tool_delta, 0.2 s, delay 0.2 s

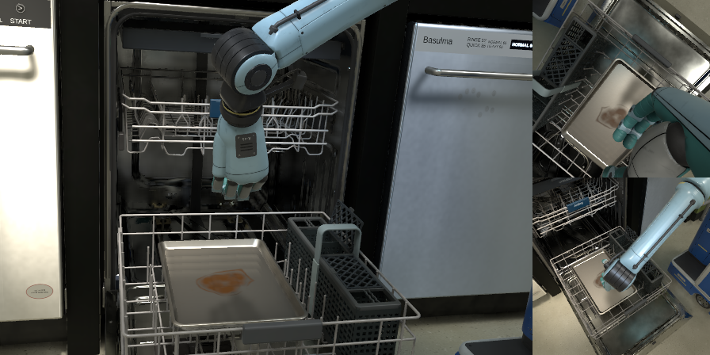R -24 291 1034, -20 40 89, 24 90 -36, 34, tips 18 30 148, 25 82 149, 5 82 149, -15 82 145, -33 85 130. Camera 725, 2 29 96, 100 -8 0

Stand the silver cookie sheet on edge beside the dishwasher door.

R478520532480512530499t500499500i500500500m500500500r500500500l500500500
